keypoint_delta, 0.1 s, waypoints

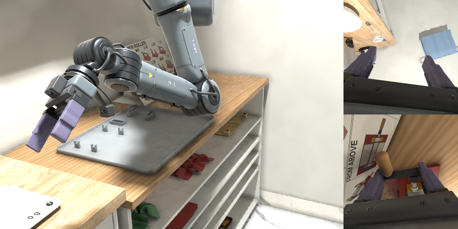R 40 574 2112, 3 98 -17, 99 0 17, 69. L -236 291 670, -33 54 -77, 67 -44 -60, 94. Base. Camera 1499, -1 35 94, 100 4 0

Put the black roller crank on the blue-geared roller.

R499500495510500501491500498 L500499499499502501501503502 B500500500
